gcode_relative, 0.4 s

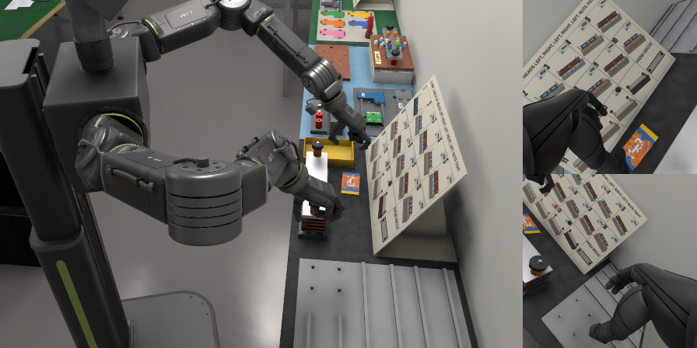R 443 -225 186, 0 0 -100, 100 -9 0, 55, tips 12 5 104, 20 73 106, 5 73 105, -9 34 55, -18 33 50. L 613 59 133, -1 0 -100, -83 56 1, 35, tips 13 -7 93, 13 -72 95, 5 -37 62, -8 -34 55, -18 -33 50. Base. Camera 205 -932 899, 14 76 -63, 98 -18 -1

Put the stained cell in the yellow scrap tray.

T1 G91 G1 X-0.1 Y-1.3 Z0.9 A0.0 B0.0 C0.6 S55.6
T2 G91 G1 X8.4 Y-8.6 Z-66.3 A0.4 B-0.2 C8.2 S34.8
